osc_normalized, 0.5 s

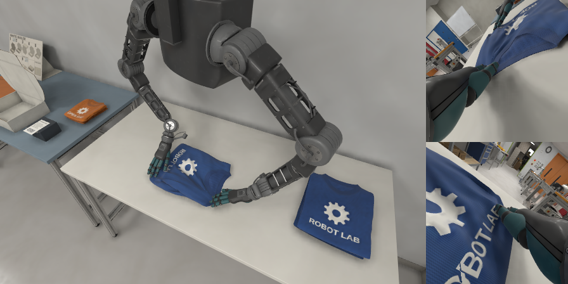R 162 -118 787, 9 5 -100, 93 34 10, 30, tips 55 104 74, 27 144 97, 5 153 102, -17 144 98. L 67 286 777, 9 -9 -99, -66 74 -13, 29, tips 56 -104 74, 27 -143 97, 4 -153 102, -18 -145 98. Base. Camera 545 655 1745, -50 -53 -69, -72 69 0

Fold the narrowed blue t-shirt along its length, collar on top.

[0.000, 0.000, 0.000, 0.000, 0.000, 0.000, 0.41, 0.000, 0.000, 0.000, 0.000, 0.000, 0.000, -0.007, -0.001, -0.001, 0.000, 0.000, 0.000, -0.010, -0.007, 0.054, -0.008, -0.014, 0.043, 0.75, 0.000, 0.000, 0.000, 0.000, 0.000, 0.000, 0.000, 0.000, 0.000, 0.000, 0.000, 0.000, 0.000, 0.000, 0.000]
